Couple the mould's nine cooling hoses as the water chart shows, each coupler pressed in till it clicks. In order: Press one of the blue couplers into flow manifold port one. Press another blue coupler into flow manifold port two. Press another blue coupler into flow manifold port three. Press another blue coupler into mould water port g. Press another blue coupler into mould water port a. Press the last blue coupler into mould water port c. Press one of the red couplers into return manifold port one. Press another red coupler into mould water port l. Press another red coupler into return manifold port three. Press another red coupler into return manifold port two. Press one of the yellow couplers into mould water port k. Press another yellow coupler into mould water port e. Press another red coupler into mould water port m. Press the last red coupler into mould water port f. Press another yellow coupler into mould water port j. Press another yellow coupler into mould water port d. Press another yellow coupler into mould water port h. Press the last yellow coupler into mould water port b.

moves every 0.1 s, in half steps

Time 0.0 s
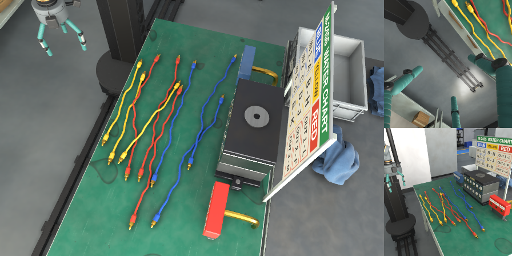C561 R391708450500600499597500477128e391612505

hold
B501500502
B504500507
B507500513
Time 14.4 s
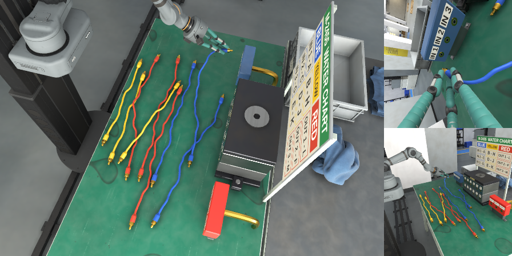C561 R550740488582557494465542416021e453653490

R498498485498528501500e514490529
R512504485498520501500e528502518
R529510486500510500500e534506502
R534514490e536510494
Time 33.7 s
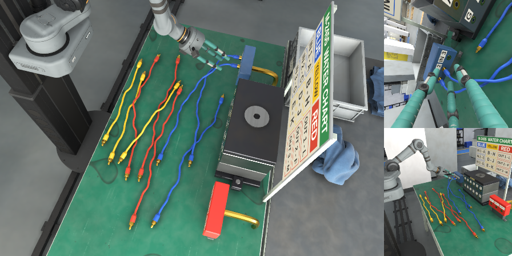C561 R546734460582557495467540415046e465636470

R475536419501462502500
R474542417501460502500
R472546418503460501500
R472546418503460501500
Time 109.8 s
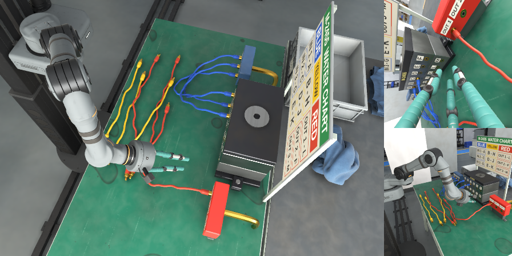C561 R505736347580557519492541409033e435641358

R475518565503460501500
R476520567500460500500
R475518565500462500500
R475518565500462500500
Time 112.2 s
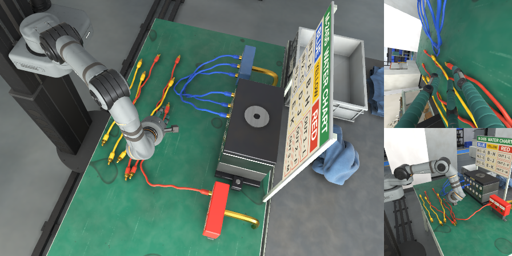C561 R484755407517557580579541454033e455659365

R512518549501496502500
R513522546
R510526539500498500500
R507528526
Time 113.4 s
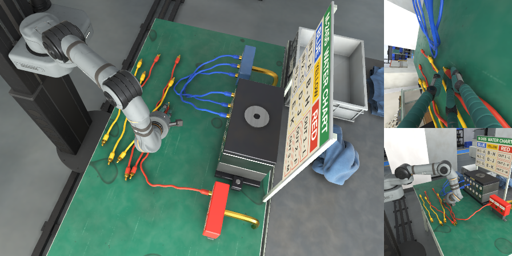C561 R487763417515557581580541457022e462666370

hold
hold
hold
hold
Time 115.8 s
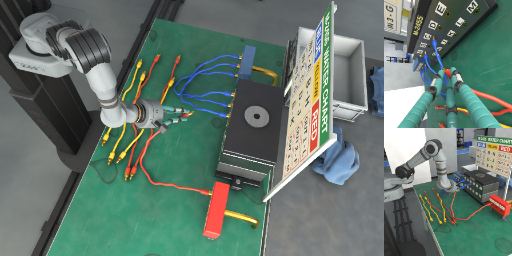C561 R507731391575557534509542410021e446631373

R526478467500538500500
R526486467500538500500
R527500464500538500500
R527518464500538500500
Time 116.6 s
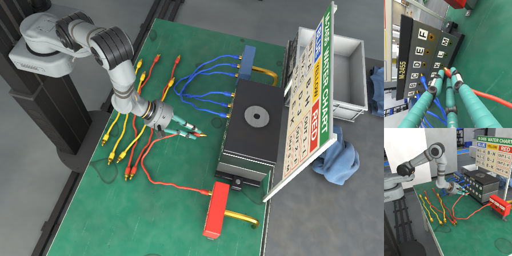C561 R519741376581557491461542418021e457638382

R533556474498526501500
R539542480498518501500
R541528486
R540518492500502500500
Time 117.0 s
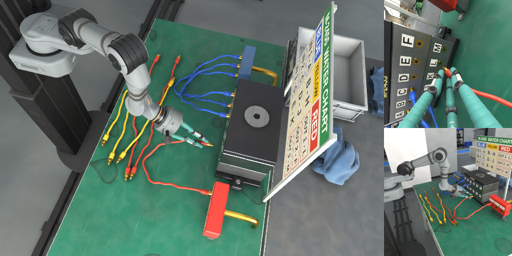C561 R527749372580557482452541422021e466648387

R529510494
R518506496
hold
R503502501
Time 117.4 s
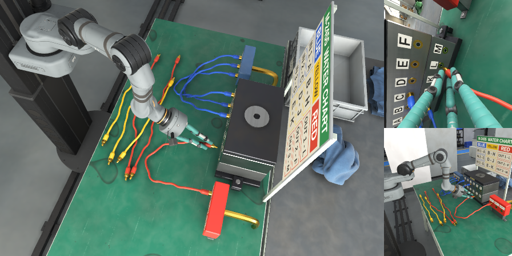C561 R530750371580557482452542422021e468650388

R500500500
hold
hold
R503500498
R510500496
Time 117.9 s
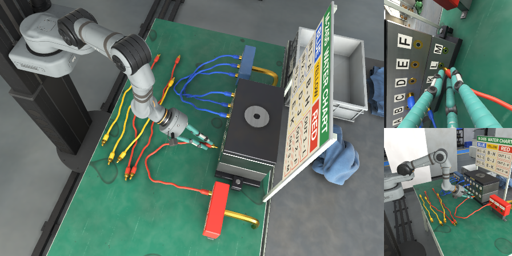C561 R531750371580557482453542422021e468650388

R514500496
R514498496
R512498497
R512498497498500501500
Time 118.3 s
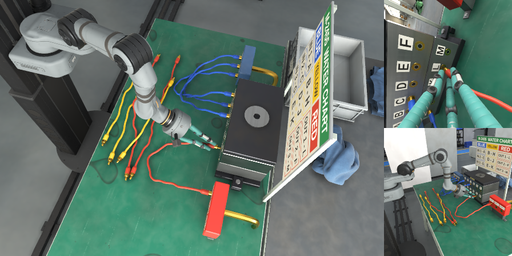C561 R534750370580557482453541422021e469650389

R511500498
R512500500
R510498496
R510498496
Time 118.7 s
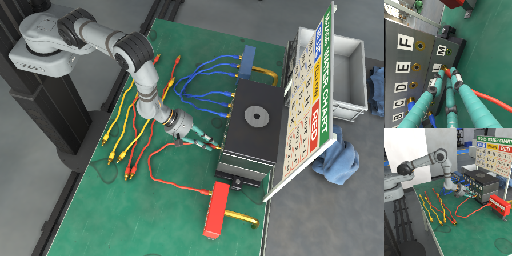C561 R535750370579558482452541422021e469650390

hold
hold
hold
R513498494
R520498494
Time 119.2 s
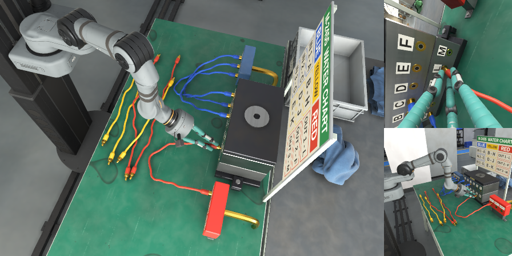C561 R536750370579558482452541422021e470650390

R522498493
R525496494499502498500
R528496492
R532496491
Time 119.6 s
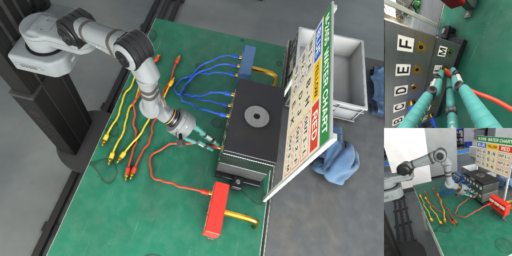C561 R537750370578560481451540423021e470649391

R532494491
R526492493
R527490495
R525490494
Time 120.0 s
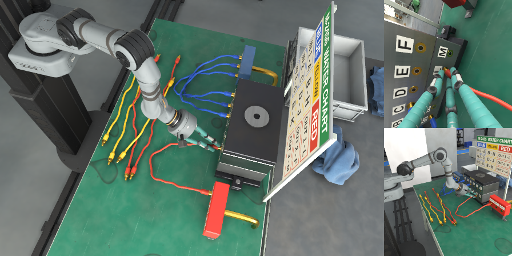C561 R538751369577561481450540423021e470649391

R518492496
R511494498
R503496501
R497496502
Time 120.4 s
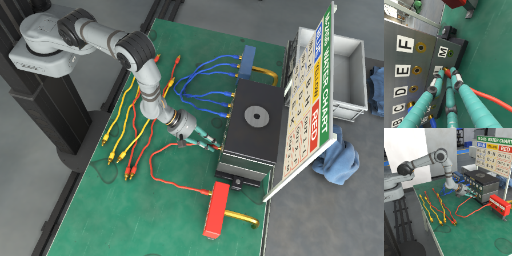C561 R538751369579559481451540423021e470649391

R495498503
hold
hold
R495498503502498499515
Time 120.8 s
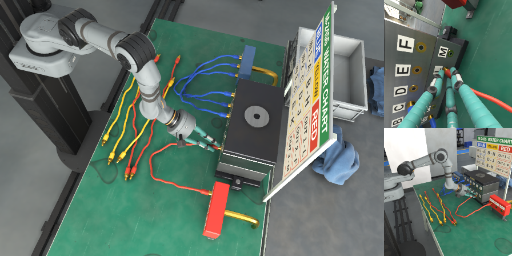C561 R538751369579558481451541423021e470650391

hold
R495498503500500500500
hold
hold
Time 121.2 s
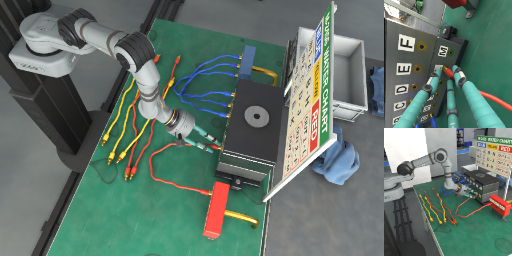C561 R537750370579558481452541422036e470650391

hold
R497496499
R494492501
R485484502
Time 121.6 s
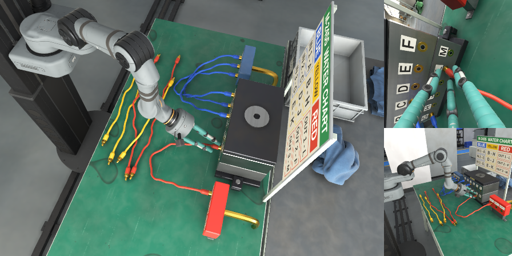C561 R536749370579558481452541423036e470649391

R474474504
R462466507500502500497
R453462511500504500500
R450468510500510500492
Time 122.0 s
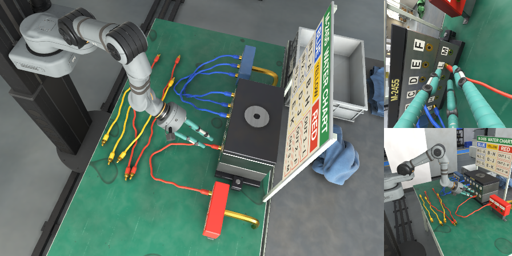C561 R527742371579558479450541424036e465642391

R450480507502518503500
R453494504503526505488
R456502502503532508500
R458508498503536508500
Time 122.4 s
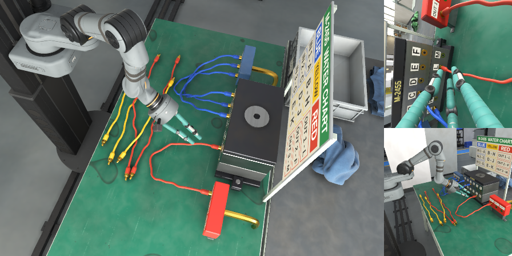C561 R517740372571562465434540436024e465636397

R458510498504538510500
R457510499505538508500
R457508499505538508500
R457510499505538508500
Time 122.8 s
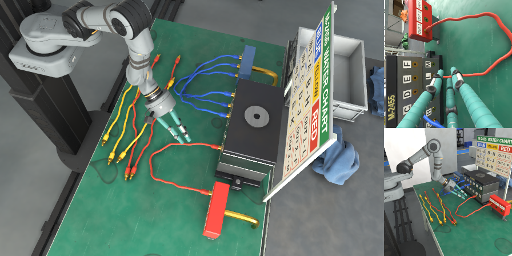C561 R508742372555567451417538458024e467634407

R458510498504538507500
R458508498506538506500
R457508499507538507500
R457510499509538506500
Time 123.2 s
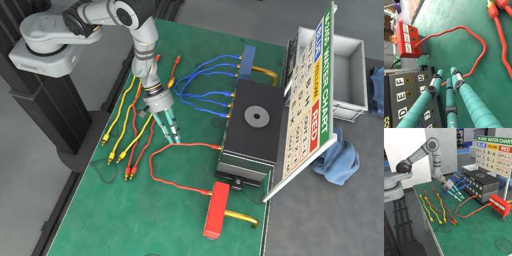C561 R500744371540571442408535481024e469633415

R458510500508536505500
R457508499508536505500
R457508499508536505500
R458508500508538505500
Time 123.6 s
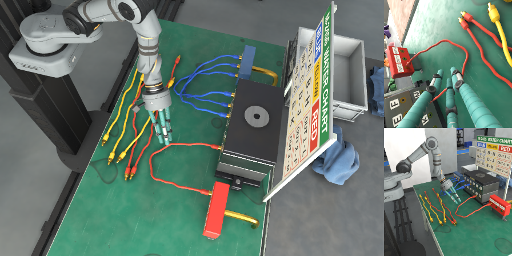C561 R489746371519576438406532511024e470631419

R460508499508538502500
R458508498508536502500
R456508497508536502500
R457510499510536501500
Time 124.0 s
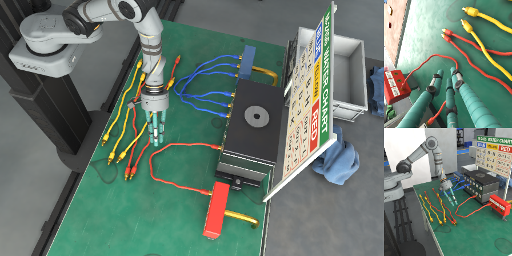C561 R480748370501580440413530539024e470631420

R457512499509536499500
R458514498507534500500
R461514498507532500500
R469512500506526499500
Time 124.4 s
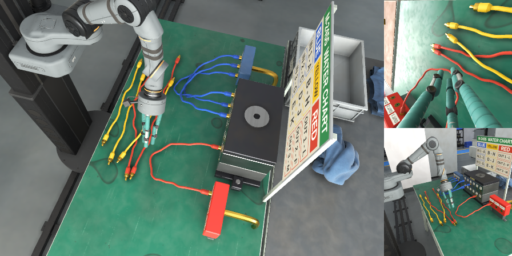C561 R471751370488584447425528561024e470631416

R478510499504518500500
R488506500503510501500
R496504500
hold
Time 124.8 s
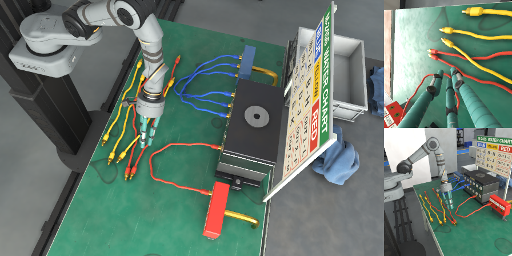C561 R469752370484585449429526566024e470632414

hold
hold
R496502493
R493508485
R487516475
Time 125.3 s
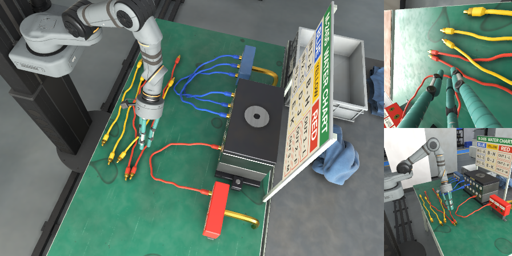C561 R468753368484585449429526566024e470633413

R484520467
R483526466
R484528467
R488528477
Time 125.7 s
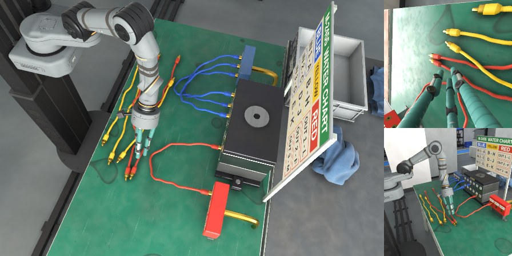C561 R464759361484585449429526566024e469638405

R493528485
R497524492
R498518497
R500512500
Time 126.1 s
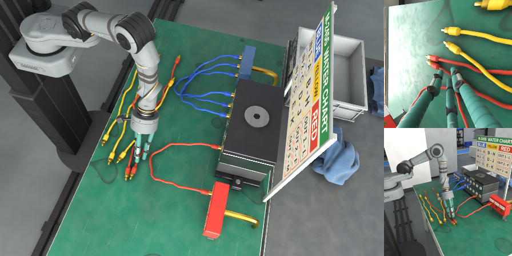C561 R464764359484585449429526566024e470642402

R500508500
hold
hold
hold
R500504500502500499490
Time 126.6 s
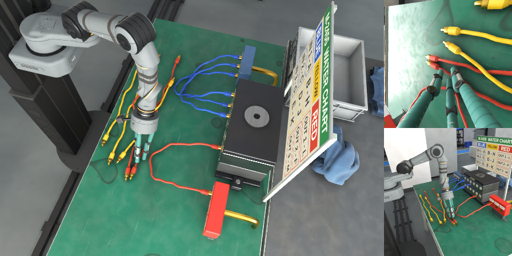C561 R464764359484584449429527565024e470643402

R500504500502500499490
R500504500500500500490
R502502499500500500482
hold
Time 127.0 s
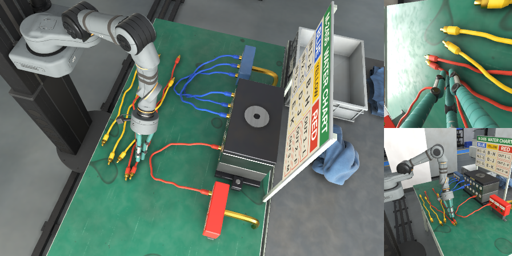C561 R464764359485585449429526566010e470643401

hold
hold
hold
hold
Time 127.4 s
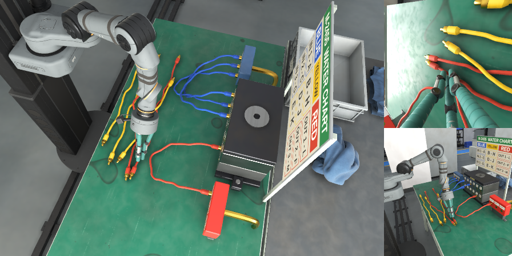C561 R464764359485585449429526566009e470643401

hold
hold
hold
hold
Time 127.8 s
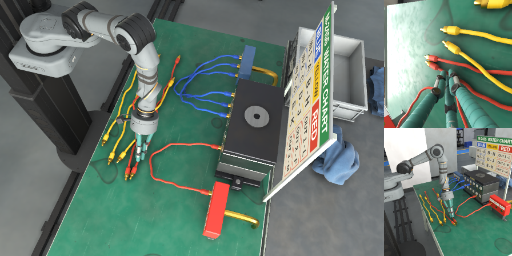C561 R464764359485585449429526566009e470643401

R501494497500498500500
R500488493
R499482484500496500500
R500480474500494500500
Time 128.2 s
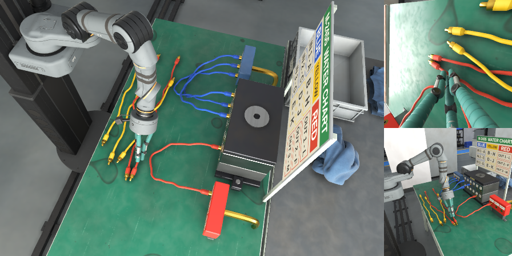C561 R464761357486585449428526564008e468641401

R500482458500492500500
R499486446500488500500
R498492437500486500500
R501496433499484498500
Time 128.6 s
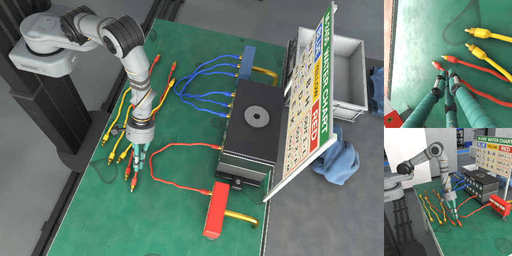C561 R463759345490585448422526557008e463639393

R499502439499486498500
R499508449499488498500
R501514460497490499500
R501518471500492500500
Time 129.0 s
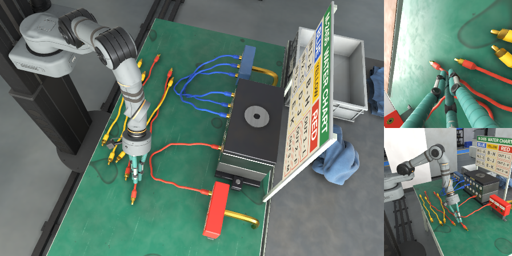C561 R463761335495585447418527551008e459641385

R501516483
R500512493500498500500
R500504496
hold
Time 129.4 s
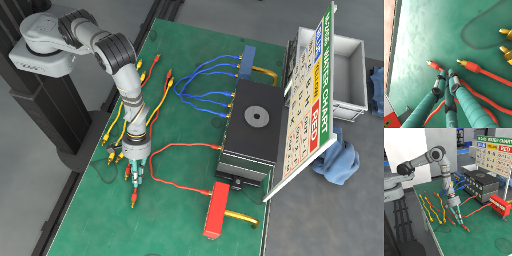C561 R464763333496585447417527549008e459643383

hold
hold
hold
hold
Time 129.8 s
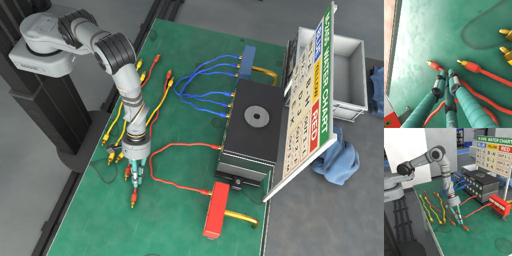C561 R463763333496585447417527549008e459643383

hold
hold
R500500500500500500517
hold
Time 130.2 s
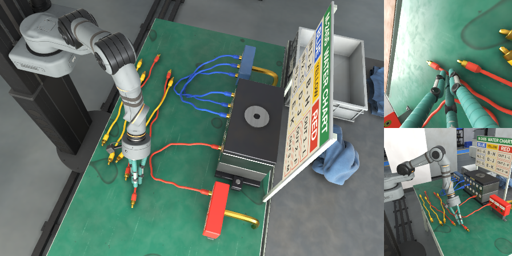C561 R463763333496585447417527549012e459643383

hold
hold
hold
hold
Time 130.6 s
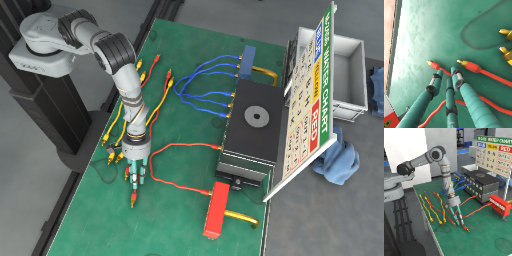C561 R463763333496585447417527549026e459643383

R501498502e496496509
R501490502
R501478506497500499504
R501468509
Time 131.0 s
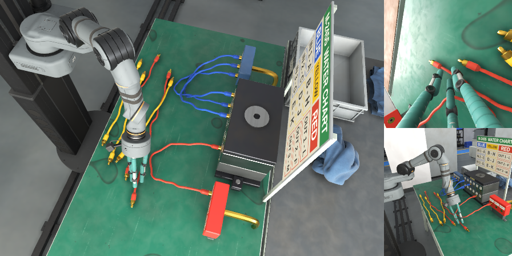C561 R464760334496584446417527549029e458641385

R503466508491500501506
R503468508482502502500
R504478507474504504500
R506486506467504504500
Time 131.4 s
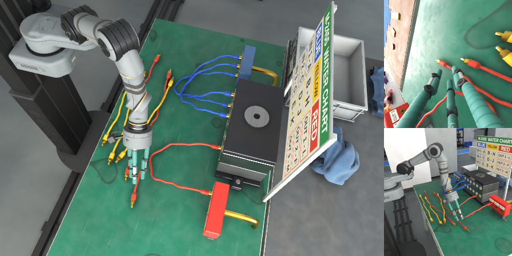C561 R464754336494576435417533546033e460639391

R506494506465504505500
R506496506467502504500
R503498505472502504500
R502498503481502503500
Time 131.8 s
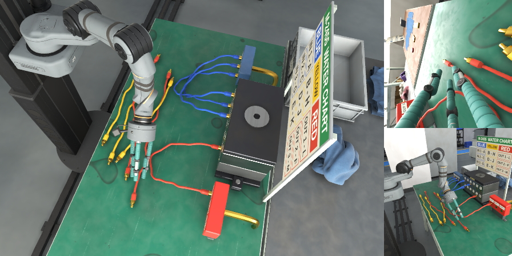C561 R466753337492560420417540539033e468649398

R501500502489502502500
hold
hold
hold
R497502492
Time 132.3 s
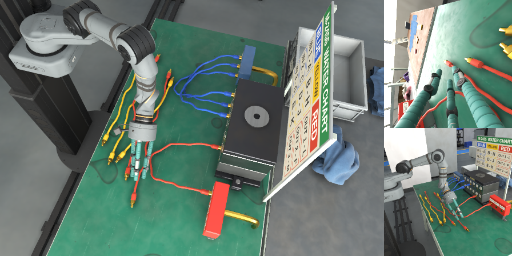C561 R466753337491557419417541538033e470652400

R497506483
R493512467
R493516455
R492518446500498500500
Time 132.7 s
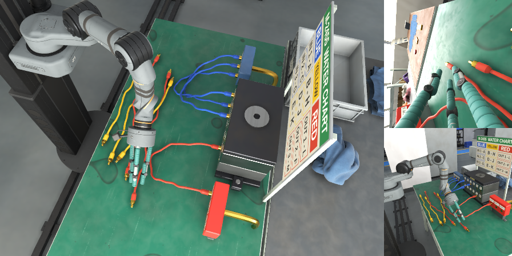C561 R464755330491557419417541538033e468654395

R491520449
R493524459
R495526473
R498526485
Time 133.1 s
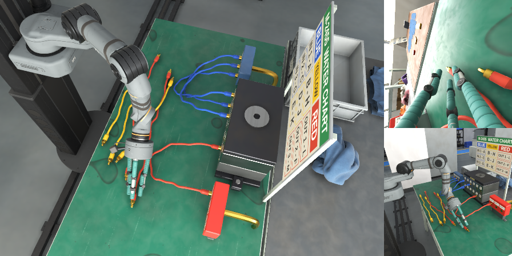C561 R463760321491557419417541538033e465660387

R499524494
R502516499
R500510500
hold
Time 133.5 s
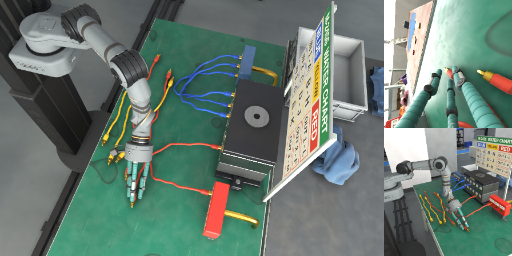C561 R463763320491557418417541537033e465663386

R500510500502500499490
R500510500502500499490
R500510500502500499490
R504508500502498499483
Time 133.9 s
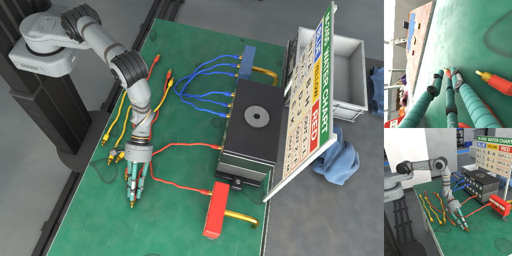C561 R462763321491557418417541538023e465663386

hold
R503506498
hold
hold
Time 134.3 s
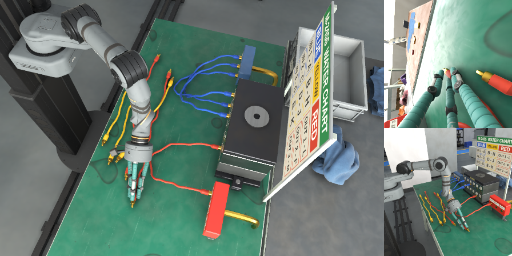C561 R463763321491557418417541537021e465663386

hold
hold
R502498499
R503488498
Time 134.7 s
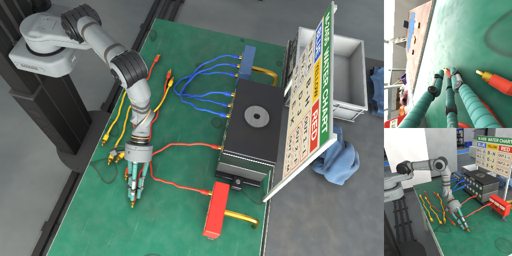C561 R463763321492557418417541537021e465663386

R507466496500496500500
R510450494500490500500
R517444489500480500500
R524446485500472500500
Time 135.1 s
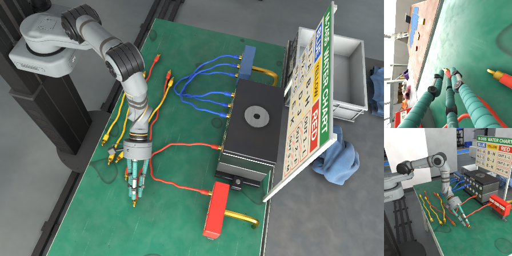C561 R465754319498557418414541531021e462653386

R530458481500468500500
R534470479499464498500
R534482479499462498500
R535488480500460500500
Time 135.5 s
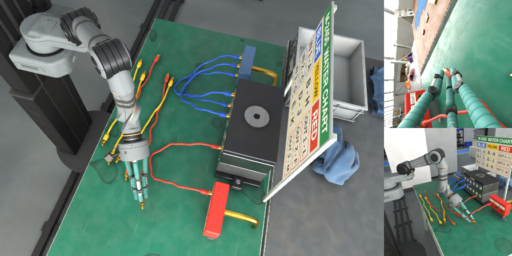C561 R472747315519557420409541508021e455647380

R537490479500460500500
R537490479500460500500
R535490480499460498500
R537490479501460497500
